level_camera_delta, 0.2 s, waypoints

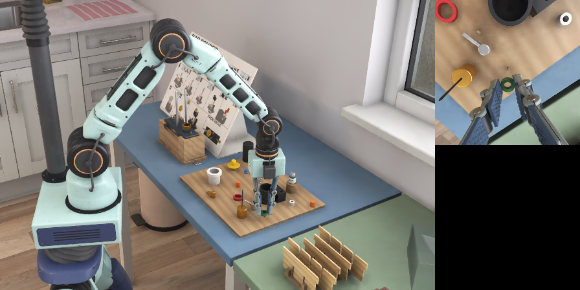R 143 955 1380, 1 100 0, 99 -1 13, 20. Base. Camera 1001, 0 48 88, 100 -1 0

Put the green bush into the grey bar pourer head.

R498457502500500500494
